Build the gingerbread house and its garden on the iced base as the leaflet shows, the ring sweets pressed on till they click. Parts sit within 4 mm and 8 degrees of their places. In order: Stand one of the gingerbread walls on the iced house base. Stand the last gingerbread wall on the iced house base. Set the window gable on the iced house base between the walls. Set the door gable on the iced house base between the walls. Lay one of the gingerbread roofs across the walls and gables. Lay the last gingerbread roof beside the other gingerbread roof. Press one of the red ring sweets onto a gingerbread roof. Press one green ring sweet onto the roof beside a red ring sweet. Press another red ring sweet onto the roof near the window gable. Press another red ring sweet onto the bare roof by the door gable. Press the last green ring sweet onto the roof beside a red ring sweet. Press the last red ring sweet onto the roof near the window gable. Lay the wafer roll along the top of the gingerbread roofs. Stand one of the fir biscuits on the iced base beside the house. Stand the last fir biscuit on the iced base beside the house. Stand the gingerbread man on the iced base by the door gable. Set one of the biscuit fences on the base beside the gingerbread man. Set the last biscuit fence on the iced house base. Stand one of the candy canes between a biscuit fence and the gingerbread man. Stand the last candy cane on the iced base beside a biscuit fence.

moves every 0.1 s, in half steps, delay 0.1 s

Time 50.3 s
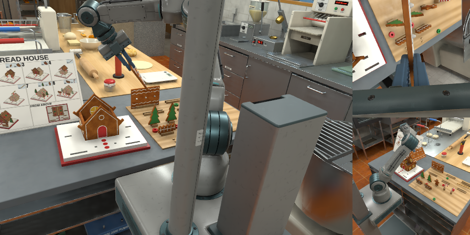C528 R471579502556581516578442522007e526524476

R563444497492506506500e559462458
R562442493492506506500e557460454
R561442488490504507500e554460449
R559442481489504509500e552462442
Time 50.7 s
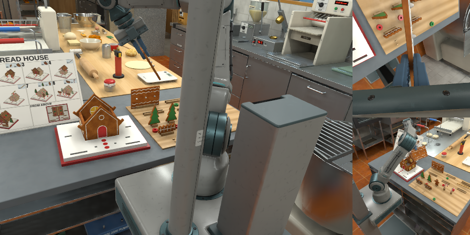C528 R484567501552585509582448522007e538516467

R556444476489504509500e547462436
R552448471490504507500e538462432
R547452467489504509500e531464428
R541456464489504509500e522466423
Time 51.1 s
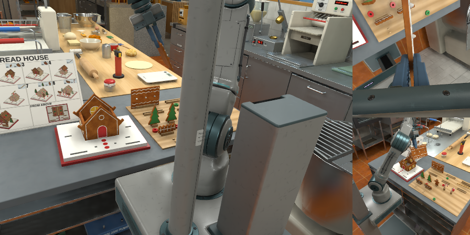C528 R496556496546589500586456524007e547508452

R534458462489502509500e512466420
R525464461489502509500e499466421
R517472463489502511500e487468422
R510480465489500511500e476472423
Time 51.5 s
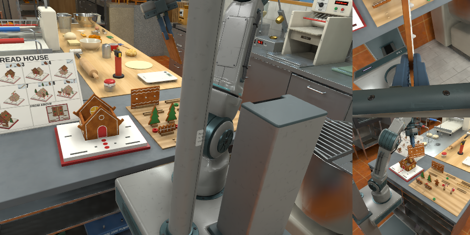C528 R502547488538592492590465526007e547501435

R506486471489500509500e467476431
R501492475490502507500e461482439
R498496479492502508500e460486449
R495500482492500508500e462490458
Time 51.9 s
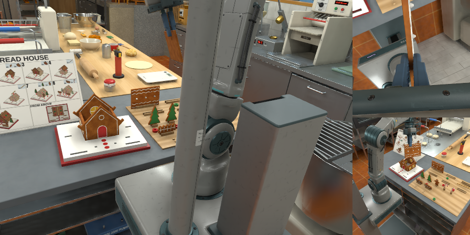C528 R503545482531594485593474527007e540497422

R494502486492500506500e465492467
R491506489492502506500e468494474
R490510491492502508500e470496479
R490512493492500508500e473498486
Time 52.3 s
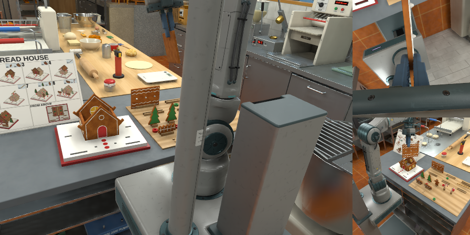C528 R501546479526594479594480528007e533496417

R488516497493500509500e474500491
R488520499493502509500e472500494
R489524501491502510500
R488526505491502510500
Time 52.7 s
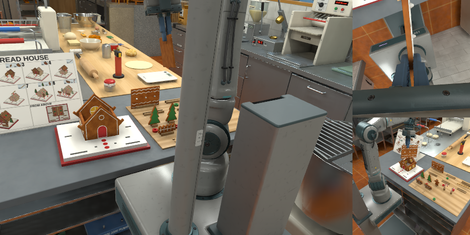C528 R499550478520594474595488528007e527496416

R489528509492502508500
R490530512493504509500
R492534514493504509500e477502514
R494534515494504507500e480504519
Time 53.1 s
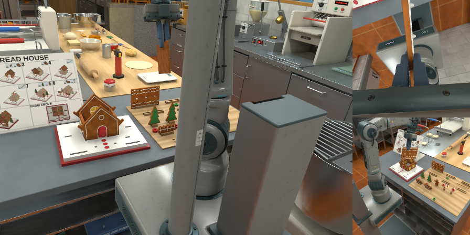C528 R497556480513594468596496527007e522496418

R498534516494504507500e481504522
R495534517494502507500e483504522
R500534516494504507500
R501534517496504507500
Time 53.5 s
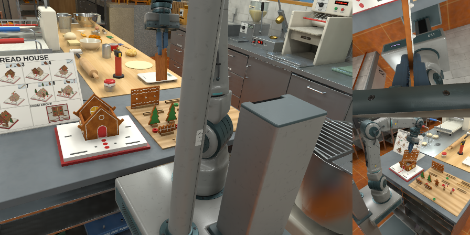C528 R496564484508593463597502525007e518497423

R502532515496504505500
R502528515496504505500e492506523
R504526516496504505500e496506522
R504522514497504503500e498506520
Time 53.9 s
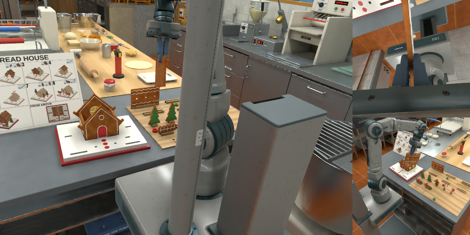C528 R496570487502592460597507522007e516498427

R504518509497504503500
R502516509
R502512507499502502500
R503508505
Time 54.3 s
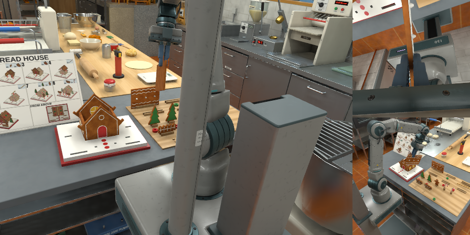C528 R497574489499591458598510519007e515499430

hold
R502502501
hold
hold
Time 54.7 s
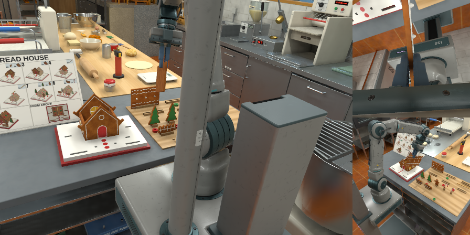C528 R497575490499591458598510519007e514499431

hold
R488484499502498499500
R473474499505496495500
R449484496513492489500
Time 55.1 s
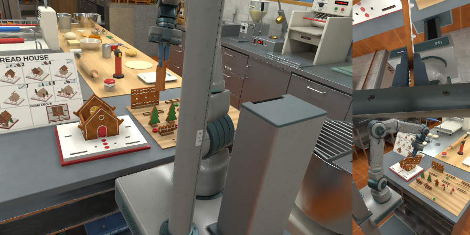C528 R495573489501592460598508521007e514499430

R431506495523490484500
R422524495527486478500
R422534495527486476500
R424540495527486477500
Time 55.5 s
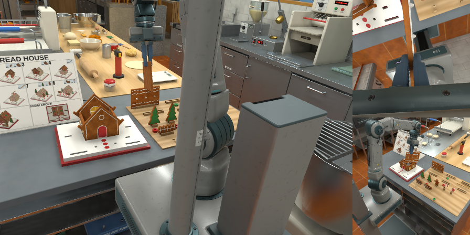C528 R480576489518596477595489529007e510499427

R426542496527486477500
R428542497527486477500
R428544497525486476500
R430546497526486474500
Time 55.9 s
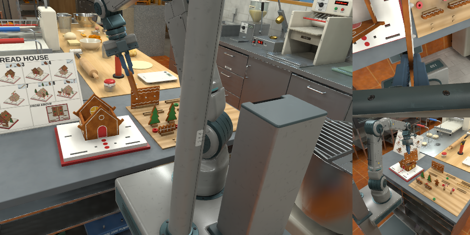C528 R464586488537593498588466534007e498502427

R433548496524486473500
R435552496524486473500
R438556497524486473500
R444560499524486473500
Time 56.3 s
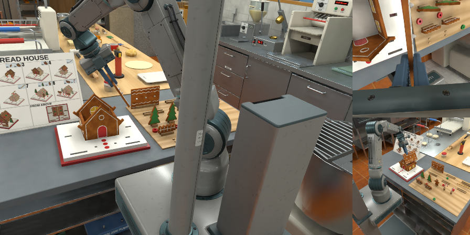C528 R450597488553582519575444534007e481511426

R452562499520488474500
R469556500513494483500
R486546498506498493500
R498524499
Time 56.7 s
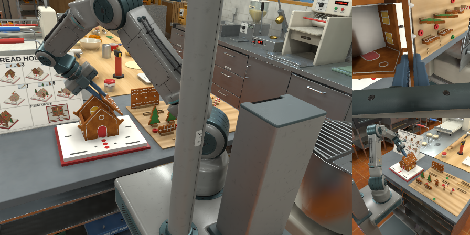C528 R443608488562572530565431532007e468520425

hold
hold
R500500500
R502504501501500498500
R502510501
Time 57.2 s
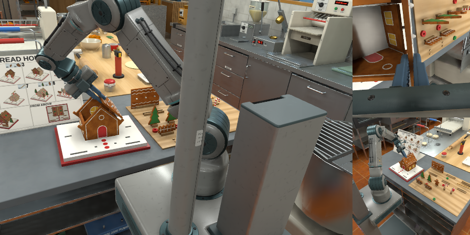C528 R443609487562573530565431532007e467521426

R500512500502498499500
R500510500
R500510500
R502510501
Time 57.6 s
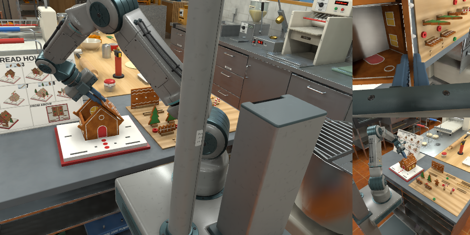C528 R443612487562572531564430532007e466522426

R502512501
R500508500
hold
R500498500
